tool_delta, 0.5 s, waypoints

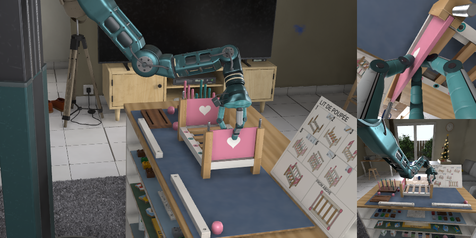R 199 644 1537, 1 100 -8, -25 8 97, 6, tips 0 -12 153, 9 5 151, -10 6 151. Base. Camera 795, 1 36 93, 100 -4 0

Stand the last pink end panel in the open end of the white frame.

R500500504500500500503t500499500i502501500m498501500 B500500500
